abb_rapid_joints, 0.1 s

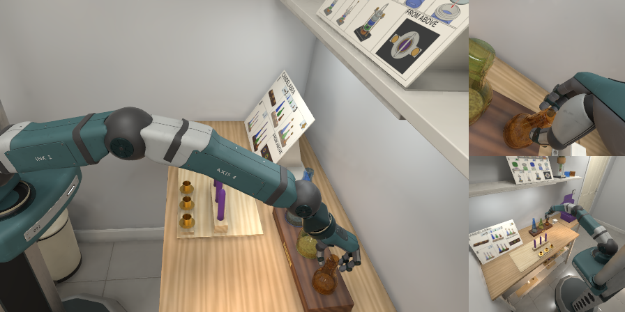R joints -5 64 50 29 0, 829 81 129, 0 0 -100, 100 9 0, 32, tips 15 24 124, 21 70 125, 4 70 125. Torso joints 671. Base. Camera 634 -458 793, -10 80 -59, 98 17 7
MoveAbsJ [-4.9,64.1,50.2,28.9,-0.2], vmax, fine, tool0;
g_MoveTo 31.6;
Set_thumb [15.0,23.6,124.2];
Set_index [21.5,70.0,125.4];
Set_middle [3.6,70.5,125.3];
Set_torso [671.3];
Set_base [0.0,0.0,0.0];

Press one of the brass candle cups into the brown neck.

MoveAbsJ [-4.9,62.3,50.5,30.4,-0.2], vmax, fine, tool0;
g_MoveTo 46.3;
Set_thumb [15.0,16.1,124.2];
Set_index [21.5,77.3,125.4];
Set_middle [3.6,77.8,125.4];
Set_base [0.1,0.0,0.0];
